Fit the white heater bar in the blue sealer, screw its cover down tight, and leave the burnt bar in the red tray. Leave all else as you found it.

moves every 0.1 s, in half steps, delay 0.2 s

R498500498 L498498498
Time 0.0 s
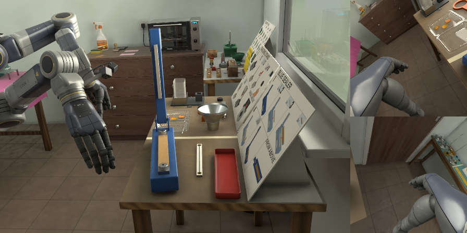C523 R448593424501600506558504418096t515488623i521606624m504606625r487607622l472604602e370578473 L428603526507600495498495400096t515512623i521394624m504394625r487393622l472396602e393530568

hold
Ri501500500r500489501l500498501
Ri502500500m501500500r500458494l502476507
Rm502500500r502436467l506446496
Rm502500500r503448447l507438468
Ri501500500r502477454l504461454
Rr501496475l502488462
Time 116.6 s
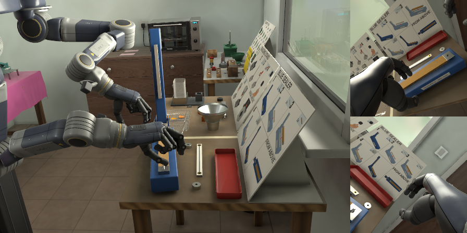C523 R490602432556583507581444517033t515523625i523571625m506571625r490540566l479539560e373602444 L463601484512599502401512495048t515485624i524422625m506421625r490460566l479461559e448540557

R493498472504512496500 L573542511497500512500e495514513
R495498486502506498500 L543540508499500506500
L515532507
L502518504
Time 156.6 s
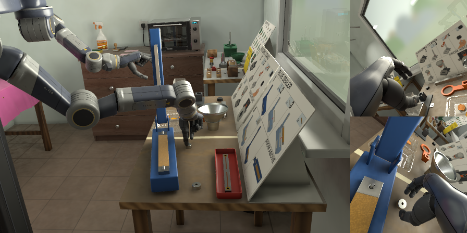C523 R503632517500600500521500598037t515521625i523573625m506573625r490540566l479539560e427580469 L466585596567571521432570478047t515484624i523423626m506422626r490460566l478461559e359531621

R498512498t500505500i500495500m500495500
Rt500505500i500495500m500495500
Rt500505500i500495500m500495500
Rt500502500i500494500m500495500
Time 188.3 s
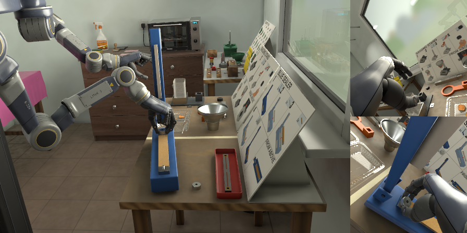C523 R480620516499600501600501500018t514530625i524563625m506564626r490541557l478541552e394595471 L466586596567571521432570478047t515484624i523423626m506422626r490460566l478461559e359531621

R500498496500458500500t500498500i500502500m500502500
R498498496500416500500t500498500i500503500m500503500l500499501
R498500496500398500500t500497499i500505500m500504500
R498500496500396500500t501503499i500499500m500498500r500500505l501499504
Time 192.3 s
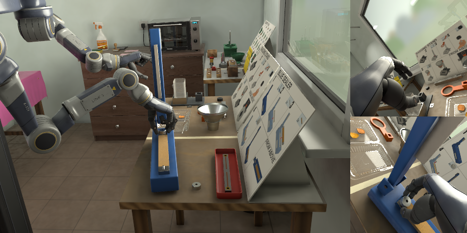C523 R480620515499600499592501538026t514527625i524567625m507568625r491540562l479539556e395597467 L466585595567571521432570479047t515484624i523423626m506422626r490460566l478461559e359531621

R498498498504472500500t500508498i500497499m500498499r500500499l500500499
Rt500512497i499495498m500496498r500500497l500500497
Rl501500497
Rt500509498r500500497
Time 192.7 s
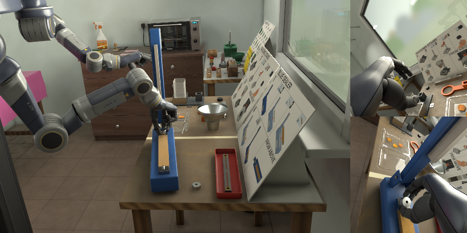C523 R480620515500600500554500584020t515528624i524564625m506564625r490540566l479539560e401595466 L467586595567571521432570478047t515484624i523423626m506422626r490460566l478461559e359531621

R498498498500506500500r500500497l501501498
R498498498500516500500l501500498
R498498498500548500500r500500497l500500498e472506505
R498498498500582500500r500500497l500500498
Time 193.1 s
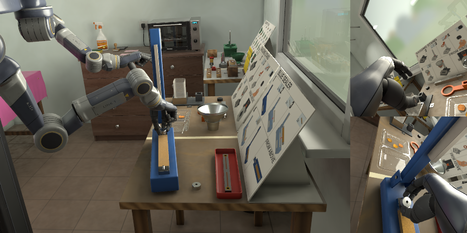C523 R480619515500600500555500583019t515530624i524563625m506564625r490540562l479540557e401595466 L466586595567571521432570478047t515484624i523423626m506422626r490460566l478461559e359531621

R498498498500598500500
R500498498500602500500t502510497m500495498r500501497l500501498
R500498498498604498500t503511497i499494499m500494498l500501498
R500498498498608498500
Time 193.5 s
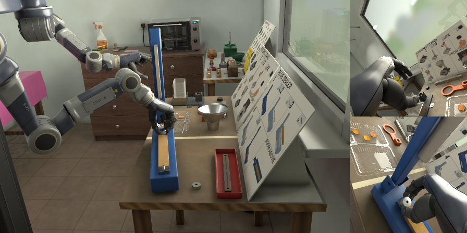C523 R480619515499600500590501543019t514530624i524563625m506564625r490540559l479540554e394597467 L466586595567571521432570478047t515484624i523423626m506422626r490460566l478461559e359531621

R500498498500576498500t501505499i500497499m500497499r500500501
R498496498500522500500t499500500i500501500m500501500r500499501l500499501
R498498496498466502500t500498500i500502500m500502500
R498500496498422500500t500497500i500503500m500503500
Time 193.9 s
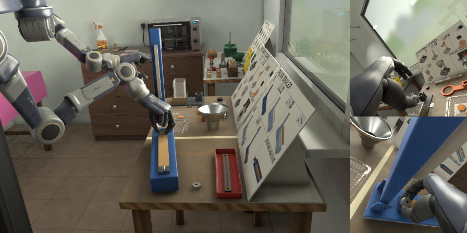C523 R480620516501600501596500473019t514529624i524563625m506564625r490541557l478541552e394593476 L466586596567571521432570478047t515484624i523423626m506422626r490460566l478461559e359531621

R498500496500400500500i500503500m500503500
R498498498502396500500e507510469
R498498498502396500500t501506500i500495500m500495500r500500508l501499507
R500500498502396500500t501506500i500495500m500495500
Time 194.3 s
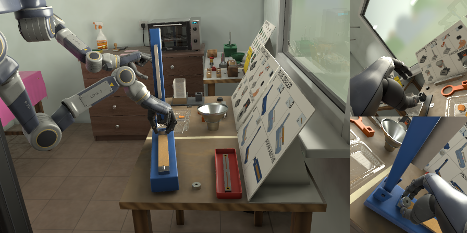C523 R480620515500600499598500521025t514527624i524566625m506567625r490540558l478540553e394596469 L466585595567571521432570479047t515484624i523423626m506422626r490460566l478461559e359531621

R500498498502420500500i500494500m500495500r500501506
R498496498502468500500t500503499i499499499m500500499l500500501
R498498498500520500500t500508498i499497499m500498499r500501499l500501499
R498500498500566500500t500513496i499495498m500496498r500500497l501500497
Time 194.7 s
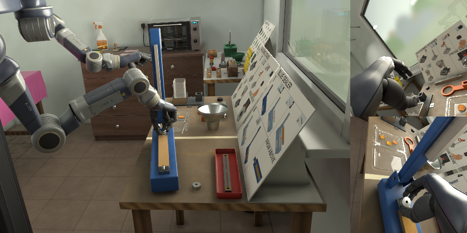C523 R480619515500600500564500577020t515529625i524564626m506564625r490540565l479539559e400595467 L466586595567571521432570478047t515484624i523423626m506422626r490460566l478461559e359531621

R498498498500594500500t500513496i499494498
R498498498500602500500t501513496i499493498m500494498r500500497l501500497
R500498498500604498500r500500497e484488540
R500498498500606498500t502512497l500500498
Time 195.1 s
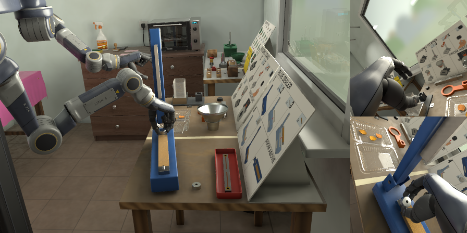C523 R480620515500600500581501558019t514530624i524563625m506564625r490540564l479539558e395597467 L466585595567571521432570478047t515484624i523423626m506422626r490460566l478461559e359531621

R500498498500592500500t501508498i499496499m500496499
Rt500502500i500499500m500499500r500500501l500500501
R500498498500490500500t500499500i500502500m500501500
R498498496500438500500t501498500i500503500m500503500
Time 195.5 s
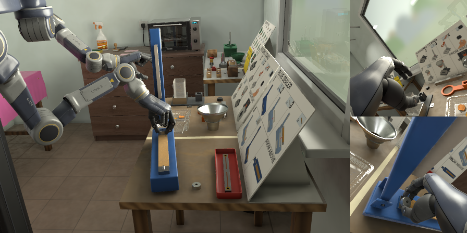C523 R480620516500600500597500476018t514530624i524563625m507564625r490540561l479539555e394593476 L466586596567571521432570478047t515484624i523423626m506422626r490460566l478461559e359531621

R498498496500406500500t500498500i500504500m500504500
R498498498500396500500
R498500498502394500500t501506500i500495500m500495500r500500504l500500503
R500500498502396500500m500495500
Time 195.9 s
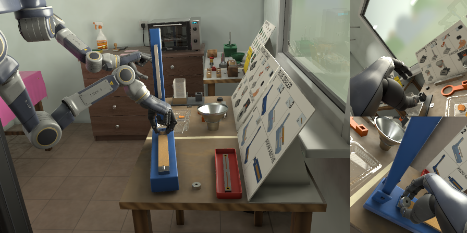C523 R480619515499600500600501503023t514528624i524565625m507566625r490540562l479539556e393596470 L466586595567571521432570479047t515484624i523423626m506422626r490460566l478461559e359531621

R500498498502406500500m500495500
R498496498502448500500t501504499i499498499m500499499
R498498498502498500500t500509497i499497498m499498498r500500498l500500499
R498498498502550500500t500514496i498495498m499496498r500500497l500500497e472506505
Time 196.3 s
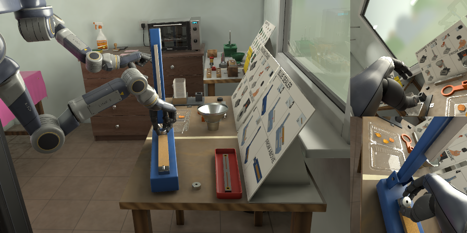C523 R480620515500600499562501578020t515529625i525564626m507564626r490540566l479539559e400595466 L466586595567571521432570478047t515484624i523423626m506422626r490460566l478461559e359531621

R498498498500588500500t500515495i499494498l501500497
R498496500500600500500t501514496m500495498r500500497
R500498500500602498500t501513496m500494498r500500497l501501498
R502498498500606498500l500500498
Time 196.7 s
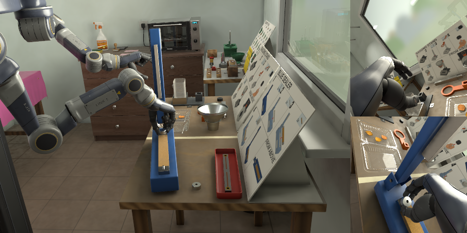C523 R480620515499600500583501556018t514531624i524564625m506565625r490540563l479539557e395596467 L466585595567571521432570478047t515484624i523423626m506422626r490460566l478461559e359531621

R500496498500604498500t501511497m500495498r500500498l500500498
R500496498500564498500t501505499i499498500m500498500r499500500l500499500
R500496498500512500500t500499500i500501500m500501500r500500501l500500502
R500496496500458502500t500499500i500503500m500502500l500500502
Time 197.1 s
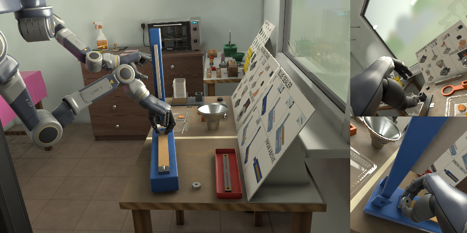C523 R480620516500600500598500481018t514531624i524564625m506564625r491540561l479540555e394593475 L466586596567571521432570478047t515484624i523423626m506422626r490460566l478461559e359531621

R500498496500414500500t500498500i500504500m500504500
R498500496500398500500t500498500
R498500496500396500500t501502500i500499500m500498500r500500504l500500503
R498498498500396500500t501502500i500495500m500495500e523500488
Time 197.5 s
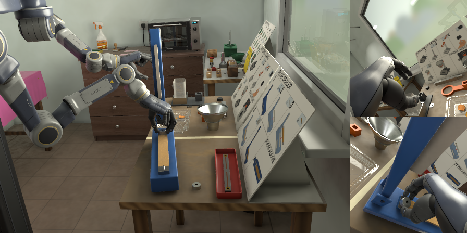C523 R480619516500600500600500506023t514528625i524566625m506566625r491540562l479539556e393595471 L466586595567571521432570479047t515484624i523423626m506422626r490460566l478461559e359531621

R498498500502396500500
R498498500504422500500i499500500
R498498498502464500500t501507498i499499499m500499499
Rt501512497i499497499m500497499r500501498l500500498
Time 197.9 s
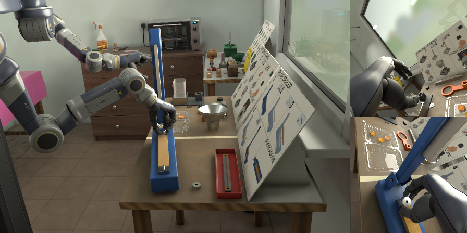C523 R480619515500600499573501568022t514528625i524565626m506565626r491540565l479539559e398596467 L466586595567571521432570479047t515484624i523423626m506422626r490460566l478461559e359531621

R498498498t501515496i499494499m500495498r500500497l501500497
Rm500495498
R500498500502506500500i499494498m500494497r499500497l501501498
R500498500502512500500t500513496r499500497l500500498
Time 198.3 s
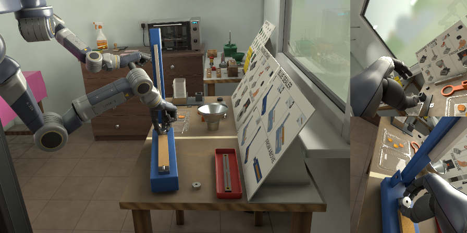C523 R480619515500600500554500584019t515530624i523564625m506564625r491540565l478539558e401595467 L466586595567571521432570479047t515484624i523423626m506422626r490460566l478461559e359531621

R498498498500540500500m500495498l500500498
R498498498498576500500r500501497l500500498
R498498498500596498500
R500498498500602498500r500501497l500501498
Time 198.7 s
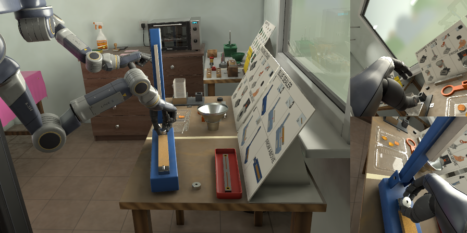C523 R480620515499600500566500575018t514530624i523563625m506564625r490540561l479540555e399596467 L466586595567571521432570479047t515484624i523423626m506422626r490460566l478461559e359531621

R500498498500604500500
R500498498500608500500e500474560
R500498498500584498500t501507498i500497499m500497499
R500496498498534498500t500501500i500499500m500499500r500500501l500500501
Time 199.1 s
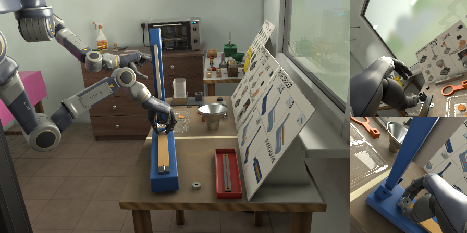C523 R480620516499600500600501509018t514531624i523564625m506564625r490541558l478541553e393596471 L466586596567571521432570478047t515484624i523423626m506422626r490460566l478461559e359531621

R500498496500478500500t500499500i500502500m500501500
R500498496500430502500t501498500i500503500m500503500
R498498496500402502500t500498500i500504500m500504500
R498500496500394500500
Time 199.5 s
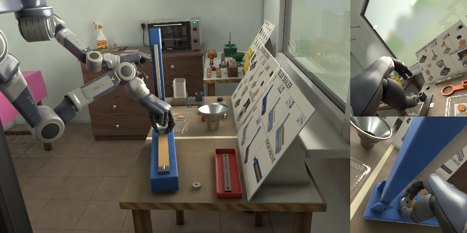C523 R480620516500600500598500481021t513529625i524564625m506565625r490541558l478541553e393593476 L467586596567571521432570478047t515484624i523423626m506422626r490460566l478461559e359531621

R498500498502396500500t501501500i500497500m500495500r500499508l501498506
R498498500502396500500m500495500
R498498500502410500500m500495500
R500496498504458500500i500496500m500500499l500500502
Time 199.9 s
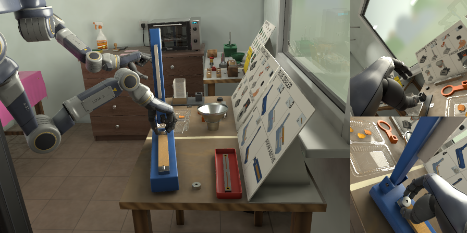C523 R480620515499600499584501554025t514527624i524567625m506567625r490541560l478540554e395596467 L466585595567571521432570479047t515484624i523423626m506422626r490460566l478461559e359531621

R498498498502510500500t500505499i500499500m500498499
R496498498500558500500t500510498i500498500m500497499r500501498l500501498e466508503
R496498498500590500500t500507498i500500499r500500497l501500497
R498498498500602500500t502507498i499498499m500496499l501500497
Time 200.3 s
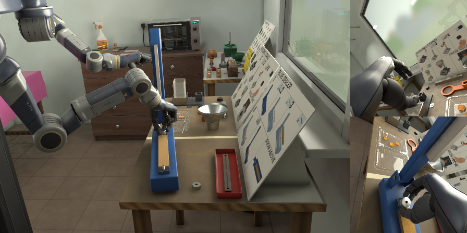C523 R480620515500600500562500579021t515528625i524563625m506564625r490540566l479539559e400596467 L467586595567571521432570478047t515484624i523423626m506422626r490460566l478461559e359531621

R500500498500604498500t502507498i499496499m500494498r500500497l501501498
R500500498500606498500t502508498i499495499r500500497l501500498
R500498498500600498500t501507498i499497499m500496498r500500498
R498496498500556498500t500503500i500499500m500499500r500500501l500499500
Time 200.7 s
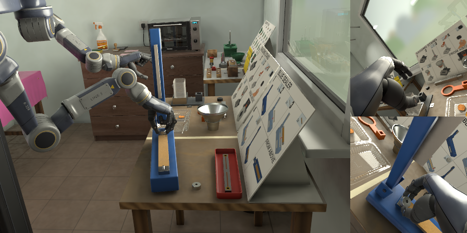C523 R480620515499600500599501517019t514530624i524564625m506564625r490540563l479539556e393596470 L466586595567571521432570478047t515484624i523423626m506422626r490460566l478461559e359531621

R498498498498502500500t500499500i500502500m500502500r500500502l500500501
R500498498498448502500t500498500i500503500m500503500
R498498498500410502500t500498500i500504500m500503500l500500501
R498500496502396500500i500502500m500502500e498518460
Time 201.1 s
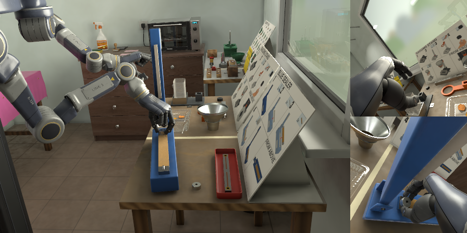C523 R480620515500600500597500476021t514529624i524564625m506564625r490540562l479539556e394593476 L467586596567571521432570478047t515484624i523423626m506422626r490460566l478461559e359531621

R500500496502396500500t501504500i500497500m500496500r500500503l500500503
R500498498502396500500t501505500m500495500l500500503
R498498500502400500500t501505500i500496500m500495500
R498496498502438498500t500502499i500499500m500499499
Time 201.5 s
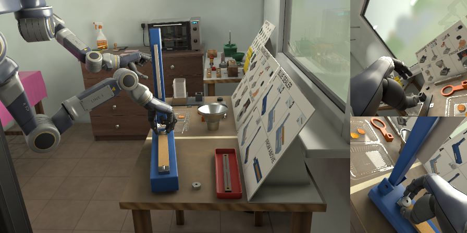C523 R480620515499600499592501539025t514527624i524567625m506567625r490540563l479539557e394596468 L466585595567571521432570479047t515484624i523423626m506422626r490460566l478461559e359531621

R498496498502488500500t500507498i500499499m500498498r500500498l500500499
R498498498502542500500t499513496i499496498m500496497r500500497l501500497
R498498498500582500500m500495498
R498498498500598500500i499496499m500494498r500500497l501501497
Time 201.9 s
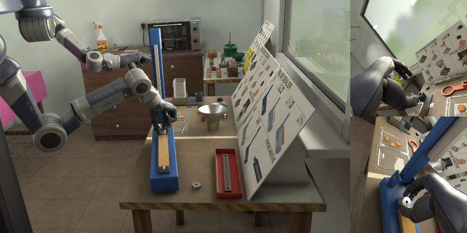C523 R480620515500600500559500581020t516529624i524564625m506564625r490540566l479539559e400595467 L467586595567571521432570479047t515484624i523423626m506422626r490460566l478461559e359531621

R500498500500604500500t502511497r500500497e477492528
R500498498500606498500l500500498
R500498498500606498500r500500498l500500498
R500496498500574498500t501505499i500498500m500497499r500500499l500500499
